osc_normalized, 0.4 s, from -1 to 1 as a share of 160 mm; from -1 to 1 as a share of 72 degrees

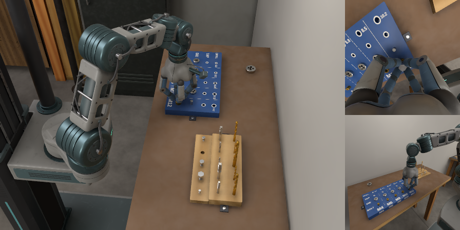R 397 206 62, 0 0 -100, -96 -28 0, 16, tips 0 -17 157, 17 0 157, 0 18 157, -17 0 158. Base. Camera 510 -789 980, -9 70 -71, 99 12 -2

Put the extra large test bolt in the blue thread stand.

[0.001, 0.000, -0.061, -0.001, 0.001, 0.062, 0.98, 0.000, 0.000, 0.000, 0.000, 0.000, 0.000, 0.000, 0.000, 0.000, 0.000, 0.000, 0.000, 0.000, 0.000, 0.000]
